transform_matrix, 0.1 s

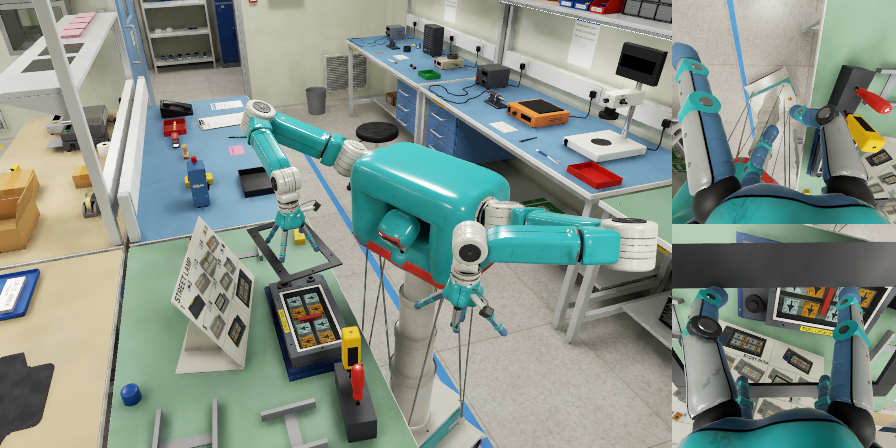R 329 -232 253, -1 -1 -100, 87 50 -1, 126, tips 0 -76 120, 76 0 123, 0 78 122, -79 0 121. L 304 338 310, -1 0 -100, 94 34 -1, 22, tips 0 18 123, 95 0 110, 0 -18 124, -96 0 108. Base. Camera 1030 758 1071, -56 -64 -53, -74 68 -3
right matrix: -0.500 0.866 -0.010 0.329 0.866 0.500 -0.005 -0.232 0.001 -0.012 -1.000 0.253; gripper: 0.126; thumb: 0.000 -0.076 0.120; index: 0.076 0.000 0.123; middle: 0.000 0.078 0.122; ring: -0.079 0.000 0.121
left matrix: -0.341 0.940 -0.013 0.304 0.940 0.341 0.000 0.338 0.004 -0.013 -1.000 0.310; gripper: 0.022; thumb: 0.000 0.018 0.123; index: 0.095 0.000 0.110; middle: 0.000 -0.018 0.124; ring: -0.096 0.000 0.108
base: 0.000 0.000 0.000

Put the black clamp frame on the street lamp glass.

right matrix: -0.500 0.866 -0.009 0.327 0.866 0.500 -0.006 -0.231 -0.001 -0.010 -1.000 0.254; thumb: 0.000 -0.085 0.115; index: 0.096 0.000 0.101; middle: 0.000 0.096 0.102; ring: -0.095 0.000 0.102
left matrix: -0.342 0.940 -0.012 0.302 0.940 0.342 -0.001 0.338 0.003 -0.011 -1.000 0.311; thumb: 0.000 0.017 0.123; index: 0.097 0.000 0.108; ring: -0.096 0.000 0.109
base: -0.001 0.002 -0.035
